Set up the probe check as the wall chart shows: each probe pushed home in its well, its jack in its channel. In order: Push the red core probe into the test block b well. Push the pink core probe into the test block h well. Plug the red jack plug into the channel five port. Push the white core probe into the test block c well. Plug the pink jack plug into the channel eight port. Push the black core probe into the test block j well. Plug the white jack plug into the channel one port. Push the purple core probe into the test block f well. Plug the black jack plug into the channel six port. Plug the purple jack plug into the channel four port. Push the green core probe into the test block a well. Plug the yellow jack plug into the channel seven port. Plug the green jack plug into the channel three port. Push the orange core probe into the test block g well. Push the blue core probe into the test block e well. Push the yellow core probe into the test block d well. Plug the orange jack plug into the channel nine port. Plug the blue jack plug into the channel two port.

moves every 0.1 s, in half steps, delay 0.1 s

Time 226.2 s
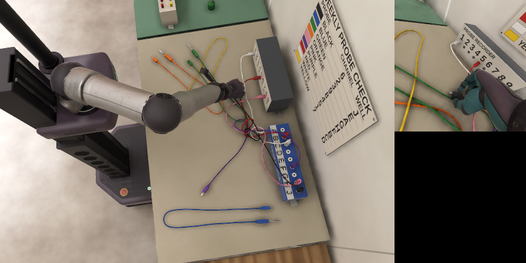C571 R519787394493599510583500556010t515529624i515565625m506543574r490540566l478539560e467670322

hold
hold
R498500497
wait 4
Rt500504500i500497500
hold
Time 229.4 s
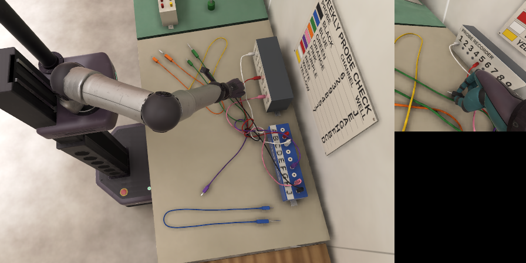C571 R519784395491598515584500554000t515536624i516559625m506545563r490542557l478541551e467666324

R503456530523518513500
R505458536523520513500
R505460536524520512500
R505468532520516510500
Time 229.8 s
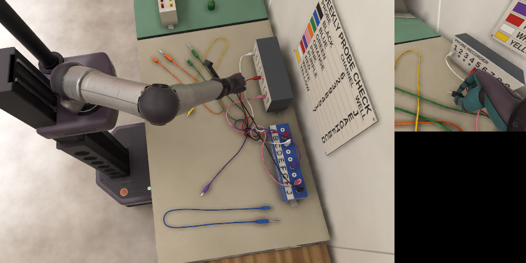C571 R519778400486595526589500546000t515536624i516559625m506545563r490542556l478542551e466663326

R503476523516512508500
R501486514
hold
hold
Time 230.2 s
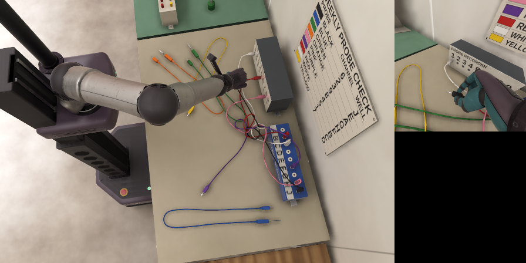C571 R520773405484591537592500539000t515536624i516559625m506545563r490542556l478542551e466663325

hold
R497498500
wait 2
R498498504502506499500
R499494508503514500500e494546454
R499490516504526502500
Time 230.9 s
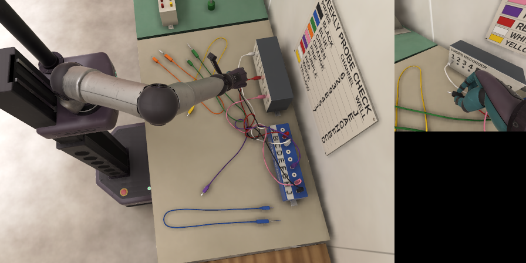C571 R520773406485591538593500537000t515536624i516559625m506545563r490542556l478542551e465666322

R502484516505540504500
R504482512505554504500
R510480503504566502500
R514480492504574502500
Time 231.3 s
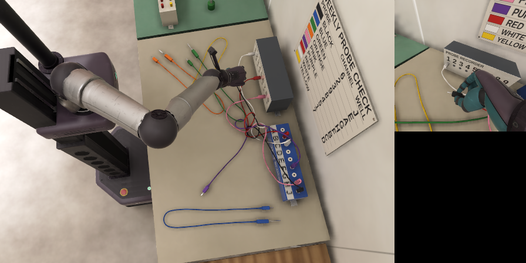C571 R521771408492590543599502515000t514536624i516559625m506545563r490542556l478542551e463682311

R515482483505578504500e502568493
R514486479505578504500t504518494i503483494r500501500
R514490476505578506500
R516492478505576506500
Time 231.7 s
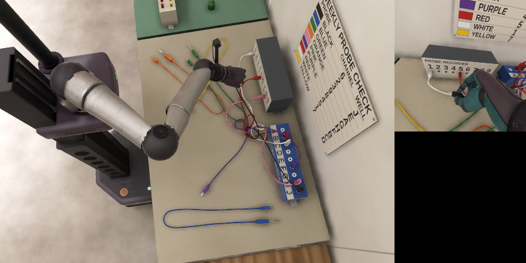C571 R524768406507589545597504476000t514537624i516559625m506545563r490542556l478542551e463691310

R518494478506576508500e528526546
R520498480506574508500e527528545
R522500480507574509500e527530548
R524502482509572508500
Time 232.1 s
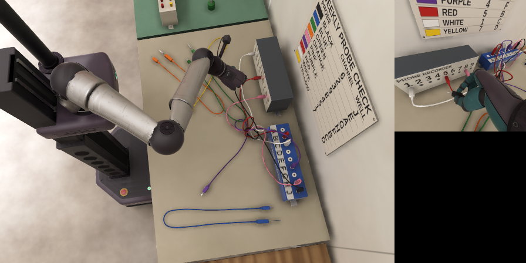C571 R528767402522588542578510438000t515537624i516559626m506545563r490543556l478542550e467695315

R525504483511572507500
R526510485509568505500
R529520488511564504500
R534532494511554504500e518542552
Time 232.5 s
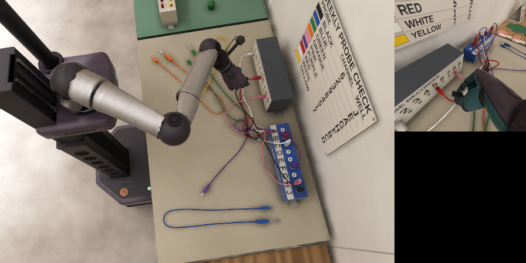C571 R533768399535587535546517413000t515537624i516559626m506545563r490543556l478542550e471699323

R534542499510544503500
R533544500508532501500
R527540502506522501500
R520528502
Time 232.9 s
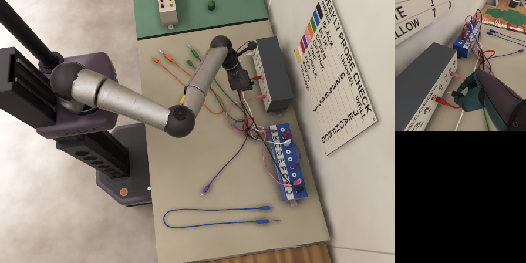C571 R540775398542586529518524404000t515537624i516559626m506545563r490543556l478542550e474707332

R511516501502506499500
R504506499
hold
hold
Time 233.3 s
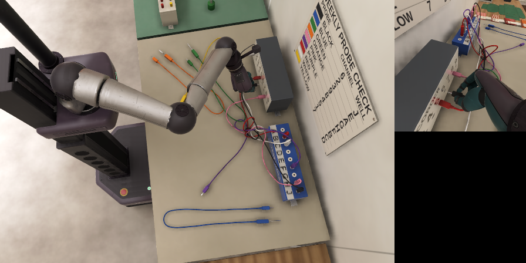C571 R542778398544585528514525404000t515537624i516560626m506545563r490543556l478542550e474708334

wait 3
R500498500
R503500500500500497500
R508500501
R508502501
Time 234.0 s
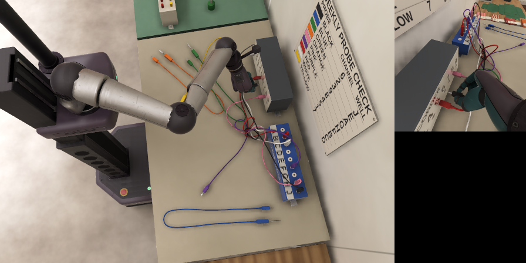C571 R543778398544585528514525404000t515537624i516560626m506545563r490543556l478542550e474708334

R511502501
R510500503
R509498505t504516494i503481493
R508496507
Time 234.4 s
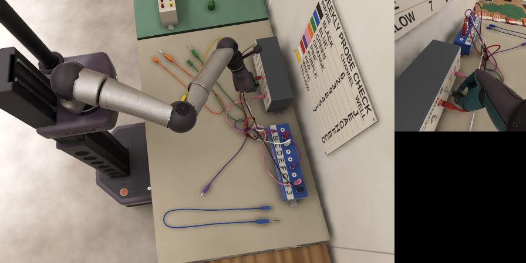C571 R544779399544585528514524404000t514537624i516560626m506545563r490543556l478542550e475709335

hold
hold
R507498502500500497500
hold
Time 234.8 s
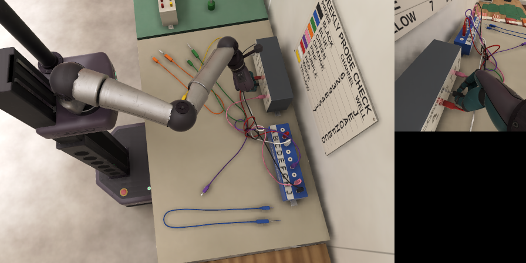C571 R544779399544585528514524404000t514538624i516560626m506545563r490543556l478542550e475709336

R499498498500500500500
hold
hold
hold
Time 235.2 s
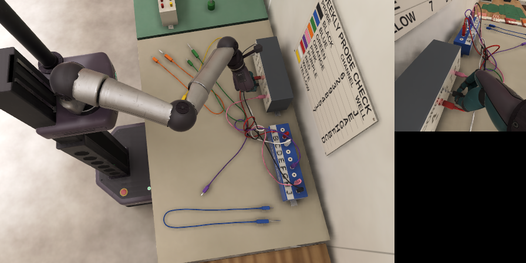C571 R544779399544585528514524404000t514538624i516560626m506545563r490543556l478542550e475708336

hold
hold
R500498497502500496500
R496498498
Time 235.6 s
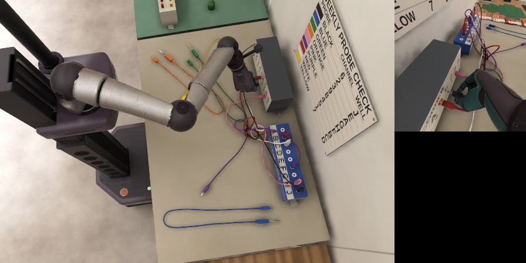C571 R544779399544585528514524404000t515538624i516560626m506545563r490543556l478542550e475708336

R493500498
R492500499
hold
hold
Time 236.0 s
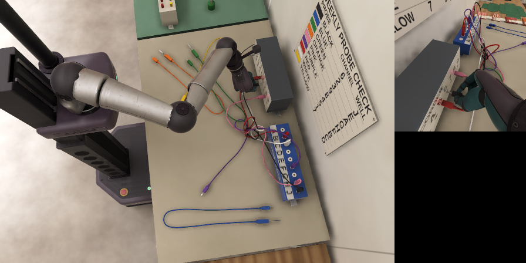C571 R544779399545584529514525404000t516537624i516559626m506545563r490543556l478542550e474709335

hold
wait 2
R495492496500500503500
R494488495
R494488495
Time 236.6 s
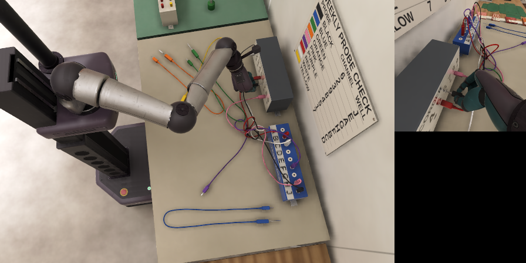C571 R543779399545585528514525404000t516537624i516559626m506545563r490543556l478542550e474708335

hold
hold
hold
hold
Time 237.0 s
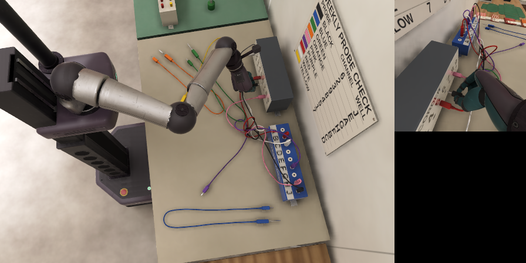C571 R543778398544585528514525404000t516537624i516559626m506545563r490543556l478542550e474708334

R500496500
R501496502498498501500
R503496500
R506498501
R508500501
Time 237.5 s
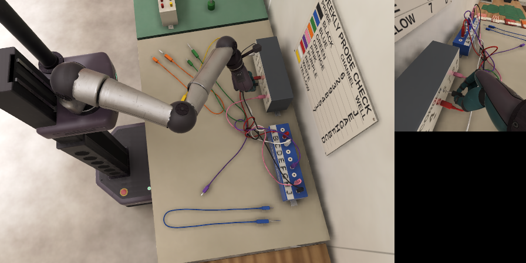C571 R543777398544585528515524404000t516537624i516559626m506545563r490543556l478542550e474707335

R510500503
R509498505
R506498505
hold
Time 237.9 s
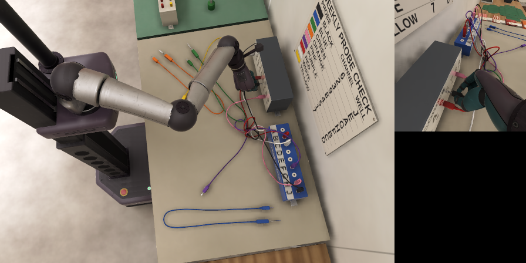C571 R545778399543586528514524404000t516537624i516559626m506545563r490543556l478542550e475707336

hold
hold
R502504503502500493500t503519492i504477489l500500501
R503508508503500488500t505531485i507467482
R506508508503500488500t505533483i507464479
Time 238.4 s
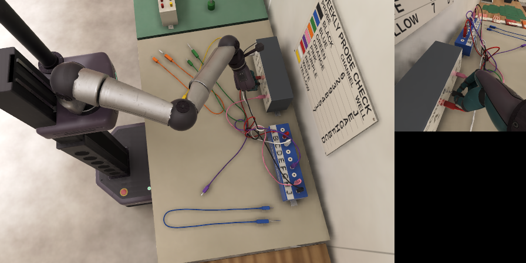C571 R545778399545585528515524404000t516537624i517559626m506545563r490543556l478542551e475708336

R508504507t505533482
R508500507
R511500507
R516500508
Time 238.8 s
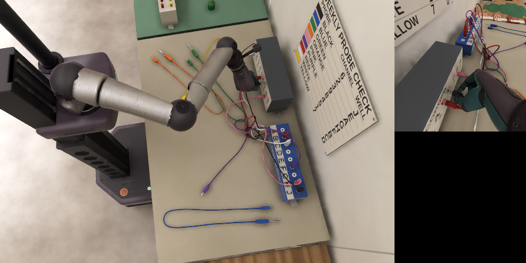C571 R546778400548583529515524404000t516538623i516559625m506545563r490543556l478542551e475708337

R519500508
R520500510t505533482l501500500
R520500510
hold
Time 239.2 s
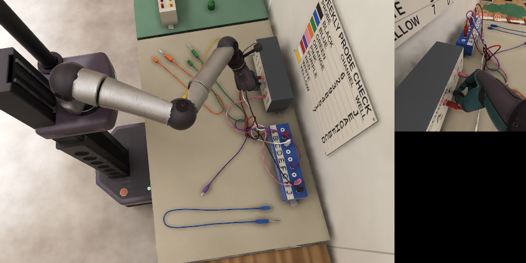C571 R547778400548583528515524404000t514540623i515560625m506545563r490543556l478542551e475708338

R516500508
hold
hold
hold
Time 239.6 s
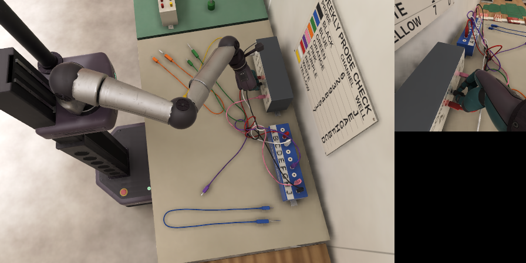C571 R548778400548583528515524404000t513540622i515561626m506545563r490543556l478542551e475708339

R505500504t505524488i506470486
R504500502t502509497i502489497
R501498502t500499500i500501500
R500498500t500497500i500503500
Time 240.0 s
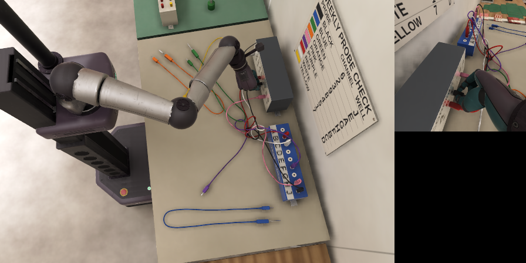C571 R548778400548583529515524404000t513540622i515563626m506545563r490543556l478542551e475708338

R499498498t500496500i500503500
R495496496
R492492496
R489488493
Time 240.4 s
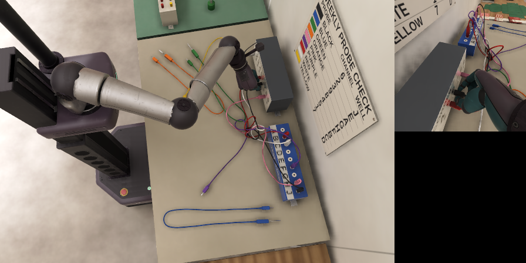C571 R548778401548583529516525404004t513536622i515566626m506545563r490543556l478542551e475708338

R485476491t501496501i500498500m500499504r500498503l500498502
R479464486t502495501r500497504l500499503e494486472
R468446475502504499500t502495501i500498499m500499508r500498506l501498506e491480462
R459434461503510500500t501497501l500500504e487478454
